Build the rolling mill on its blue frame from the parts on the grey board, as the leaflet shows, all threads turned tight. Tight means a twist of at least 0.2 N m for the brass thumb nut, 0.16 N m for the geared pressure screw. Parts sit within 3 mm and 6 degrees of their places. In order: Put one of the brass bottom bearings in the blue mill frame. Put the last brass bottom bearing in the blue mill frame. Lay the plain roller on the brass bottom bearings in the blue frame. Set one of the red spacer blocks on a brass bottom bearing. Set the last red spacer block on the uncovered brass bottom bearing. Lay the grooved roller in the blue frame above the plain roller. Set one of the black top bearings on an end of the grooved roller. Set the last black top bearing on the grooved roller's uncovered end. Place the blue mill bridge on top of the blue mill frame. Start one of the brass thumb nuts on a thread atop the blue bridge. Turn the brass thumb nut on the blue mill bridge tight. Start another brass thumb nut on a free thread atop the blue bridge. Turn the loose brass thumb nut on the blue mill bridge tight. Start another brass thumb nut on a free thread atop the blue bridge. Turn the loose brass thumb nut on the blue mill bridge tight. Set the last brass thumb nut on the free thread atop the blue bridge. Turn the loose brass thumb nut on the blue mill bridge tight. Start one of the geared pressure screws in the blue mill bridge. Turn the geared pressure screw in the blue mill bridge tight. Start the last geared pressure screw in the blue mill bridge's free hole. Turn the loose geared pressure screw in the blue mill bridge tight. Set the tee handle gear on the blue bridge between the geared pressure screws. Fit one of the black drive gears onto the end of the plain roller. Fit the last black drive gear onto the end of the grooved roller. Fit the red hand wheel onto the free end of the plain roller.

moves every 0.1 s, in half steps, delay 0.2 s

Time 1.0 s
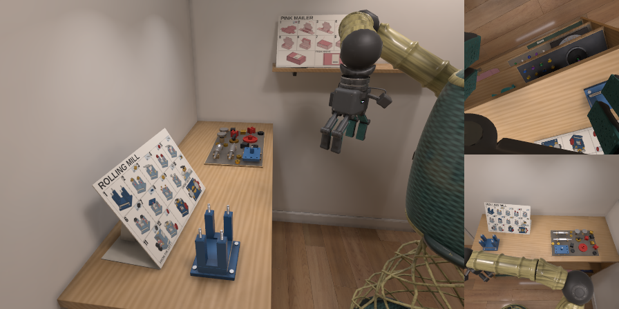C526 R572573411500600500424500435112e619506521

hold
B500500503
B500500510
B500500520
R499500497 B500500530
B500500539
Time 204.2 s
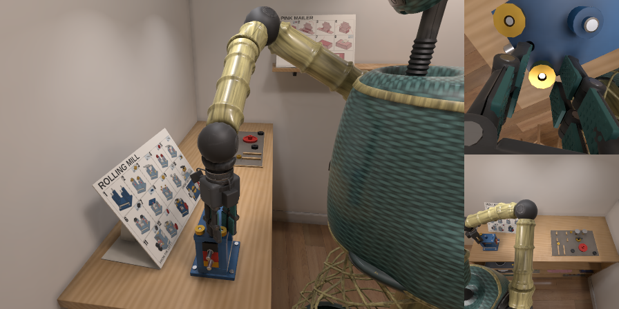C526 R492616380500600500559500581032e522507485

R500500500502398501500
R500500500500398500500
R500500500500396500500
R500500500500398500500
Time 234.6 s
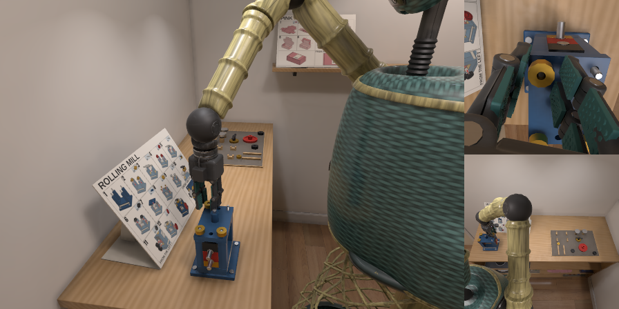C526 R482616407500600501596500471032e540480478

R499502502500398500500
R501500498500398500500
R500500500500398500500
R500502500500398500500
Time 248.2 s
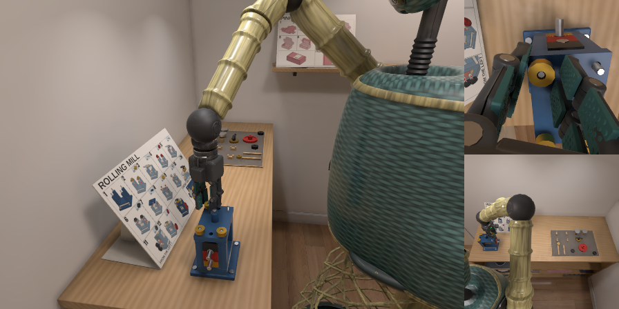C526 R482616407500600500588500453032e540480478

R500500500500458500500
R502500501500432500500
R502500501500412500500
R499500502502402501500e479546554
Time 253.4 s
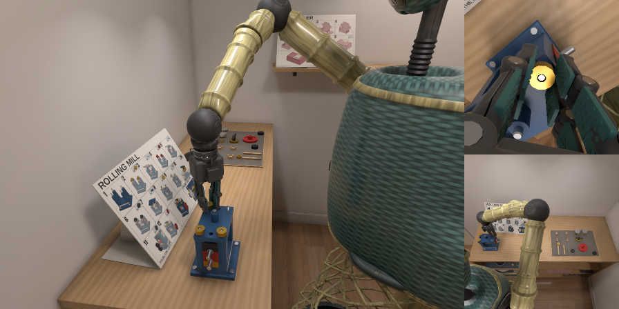C526 R482617408500600499596500528021e535490491

R499498497502568501500
R499498497500538500500
hold
hold
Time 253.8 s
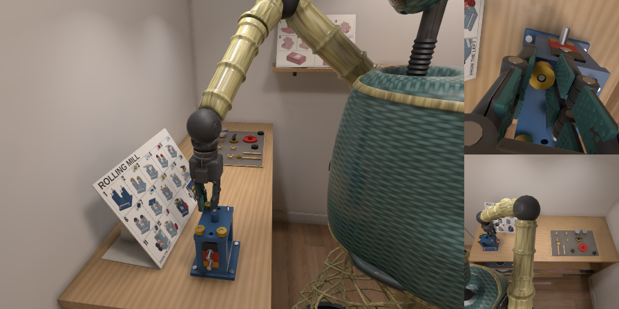C526 R482617408500600500595500470021e539483482

R499496497500502500511
hold
R501498498
hold
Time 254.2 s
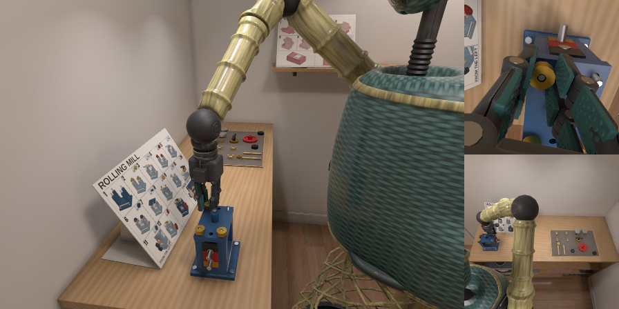C526 R482616407501600500595500468032e539482482

R499500502500496500500
R500500500500480500500
R500500500500458500500
R500500500500430500500
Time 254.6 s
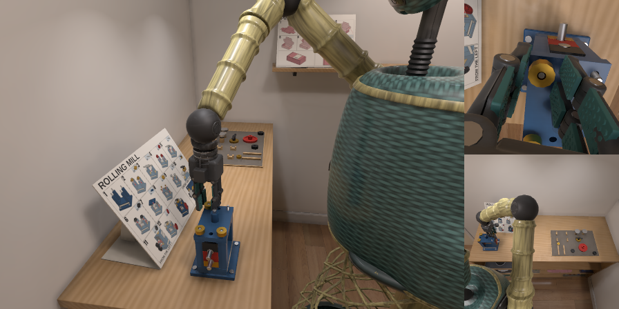C526 R482616407500600500596500471032e538483483

R500500500500408500500
R502502501500400500500
R500502500500398500500
R500500500500398500500
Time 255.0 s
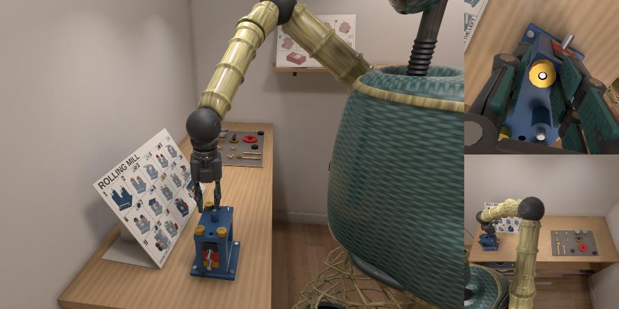C526 R482616408501600500593499537032e534493494

R500500500500400500500
R500500500500418500500
R500500500500440500500
R501500498500466500500
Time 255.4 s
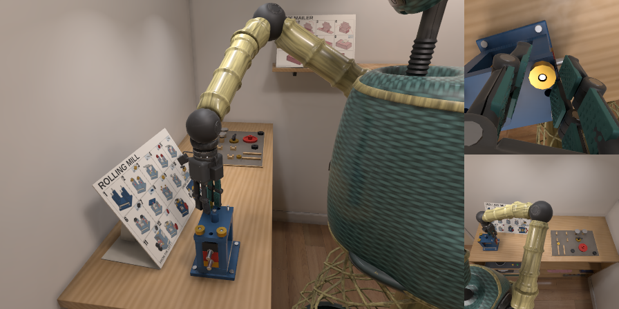C526 R482616408500600500545500589032e530504504

hold
hold
R500500500500500500480
hold
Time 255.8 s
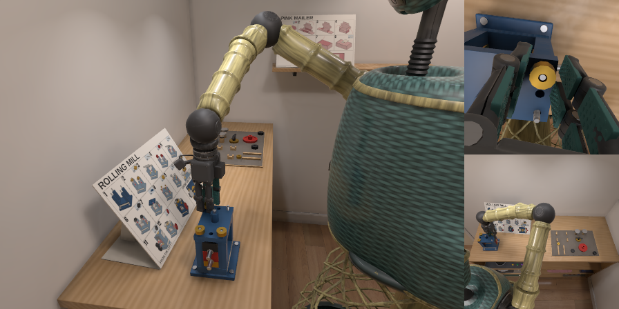C526 R482616407500600500531500595032e529506505

hold
hold
R501500498500504500500
R501500498500526500500
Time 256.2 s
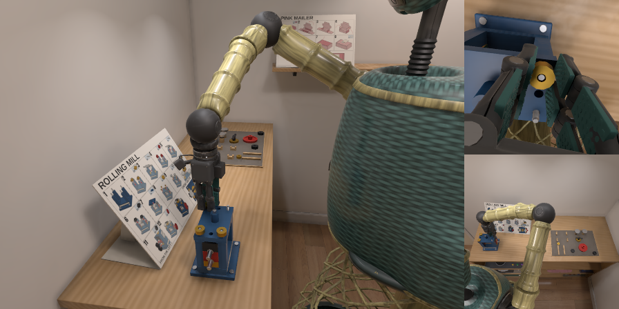C526 R482616408500600500531500595021e529506505

R501500498500548500500
R499500497500538500500
R499500497500516500500
hold
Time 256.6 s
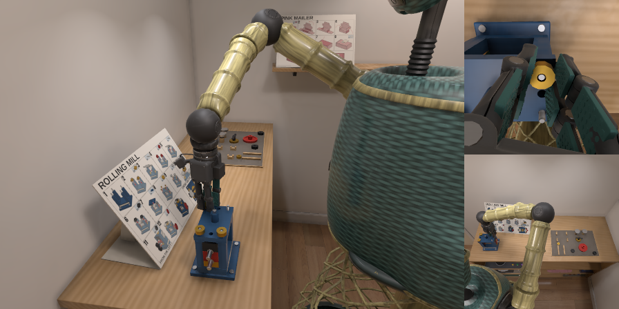C526 R482616408500600500550500586021e530503503

hold
R499500497499504502511
hold
R500500500500502500500
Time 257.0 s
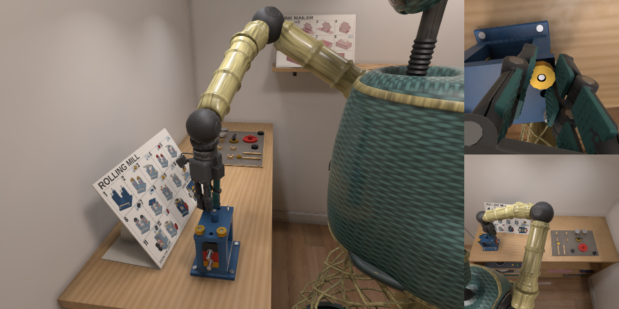C526 R482616408500600500553500585027e530503503

hold
hold
hold
hold
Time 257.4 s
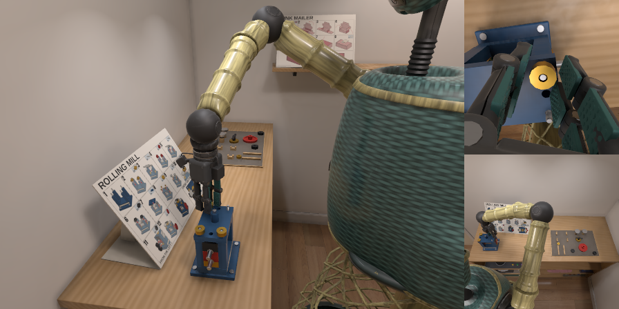C526 R482616408500600500554500584032e530502503

R501486498
R500470500
R501446503
R502434505500500500508
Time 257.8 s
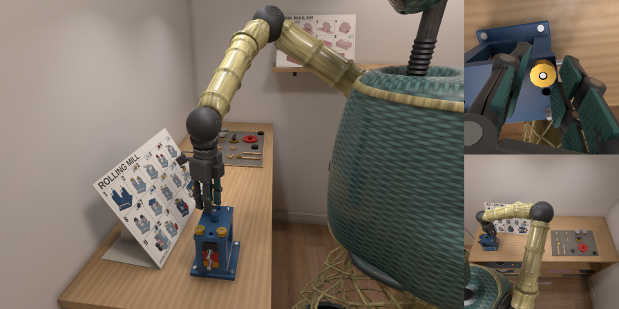C526 R482612408500600500554500584032e532501503

R506450520500498500500
R508476544
R514502573500496500500
R518518597500494500500
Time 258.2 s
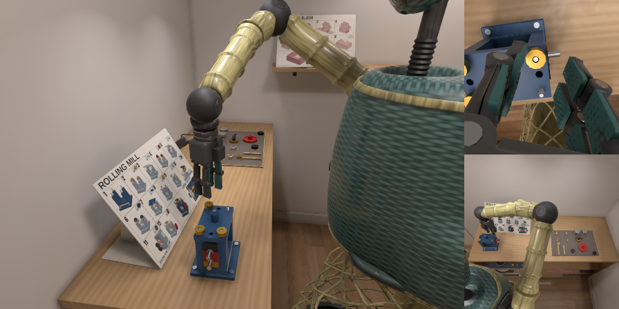C526 R483603412500600500553500585040e537497509

R524526613500492500500
R525528620501492498500
R524528622501492498500
R523528624500490500500
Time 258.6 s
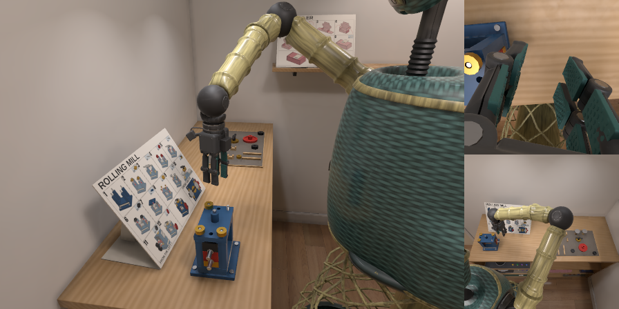C526 R488609440500600500548500588040e548500528

R523528624500490500500
R524528622503492499500
R524528622503492499500e572532578
R523528619503490499500
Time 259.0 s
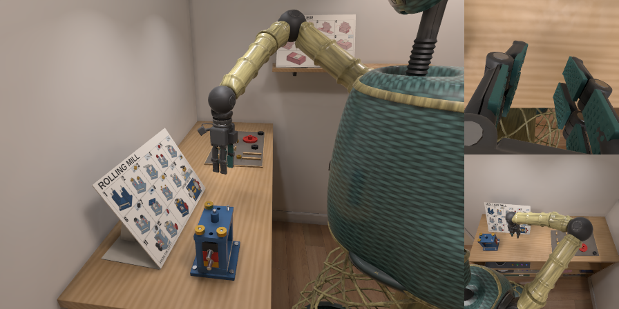C526 R493614464500600499542501591040e563505548

R524528622500490500500
R524526622500492500500
R524528622503492499500
R522528621503490499500
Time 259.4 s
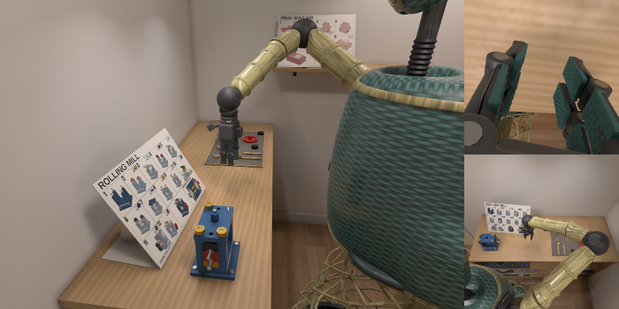C526 R499621494500600499535501594040e581513564

R522528621502490501500
R522528621502492501500e578540546
R524528622503492499500
R522528621503490499500
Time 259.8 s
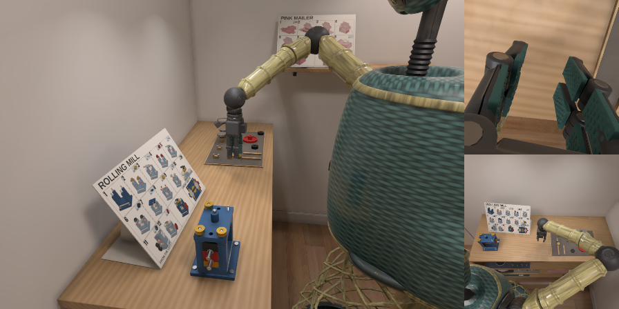C526 R503627518500600499529501596040e599521575

R521526619502492501500
R520526611500494500500
R517530590
R511534565503498499500
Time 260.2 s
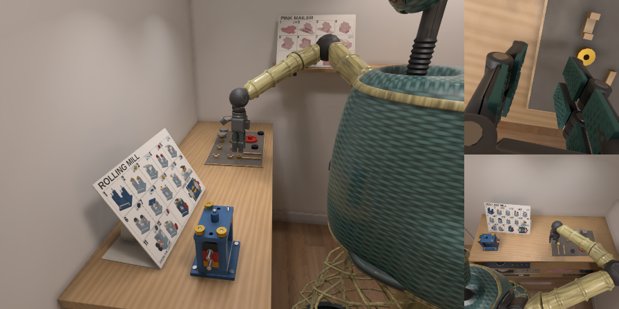C526 R509634547500600499523501597040e613529581

R504532533
R500528509
R498516499
hold
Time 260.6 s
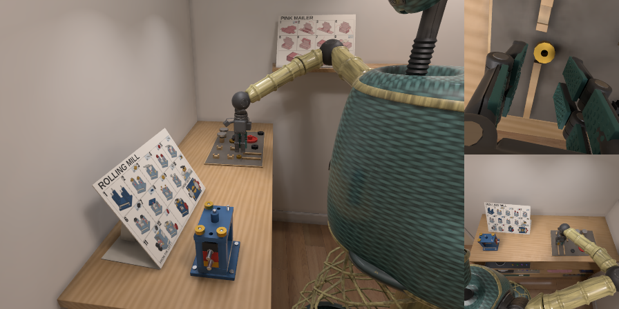C526 R510641553501600500522500598040e616533583

hold
hold
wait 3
R499498497
hold
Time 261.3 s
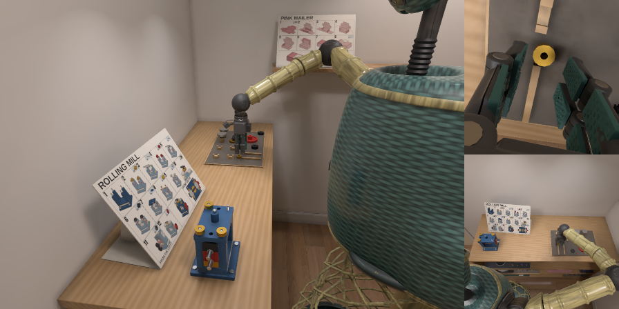C526 R510641553500600500522500598040e615533583

hold
hold
R500506500500508500496
R499514497500518500500e498514504
R499528497500524500500e494516504
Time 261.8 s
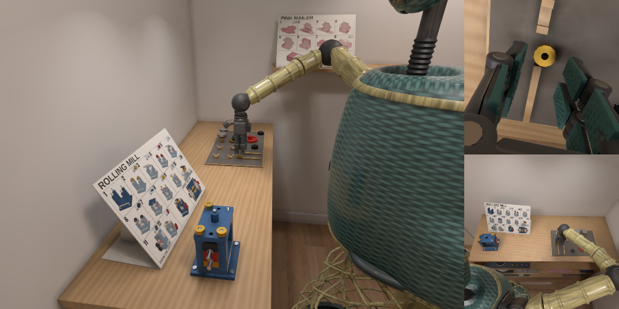C526 R510641553500600500523500597040e615533583

R501538498499524502500
R499534497500514500500
R499524497500504500500
R498512499
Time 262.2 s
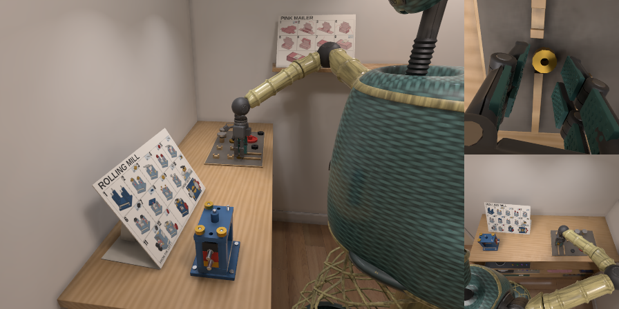C526 R510649553500600500539500592036e613536583

hold
hold
R501498498500500500477
hold
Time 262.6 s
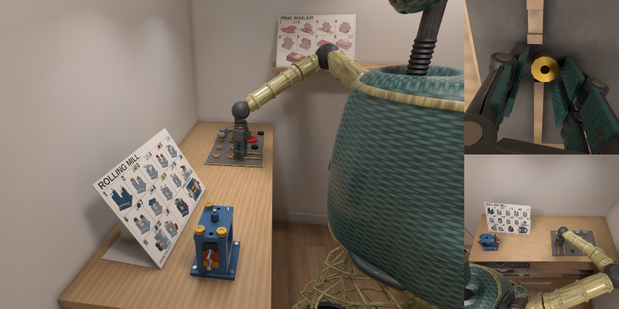C526 R509650553500600500539500592036e612537583

hold
hold
hold
hold
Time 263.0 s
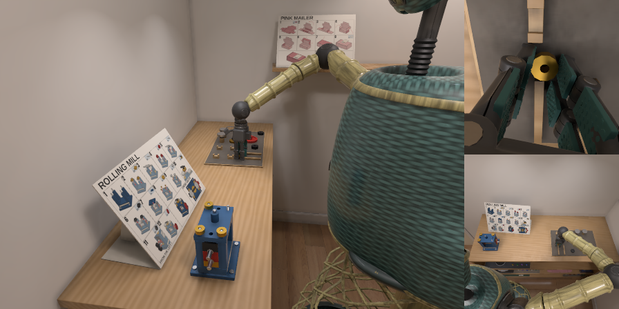C526 R510650553500600500539500592024e612537583

R498486499
R498470499
R500444496500498500500
R501426489500494500500
R498436472500486500500
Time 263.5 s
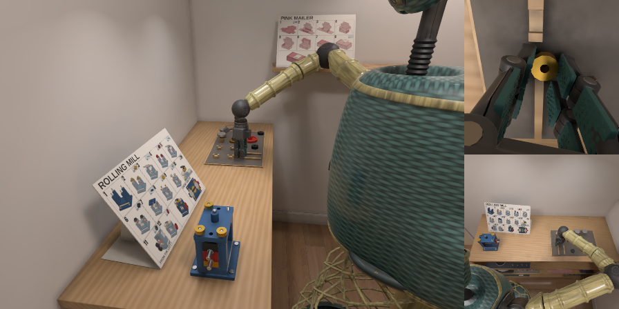C526 R509646553500600500539500592024e614534583

R495456454501476498500
R490472431501454498500
R490478418500434500500
R492482410500422500500e464496492
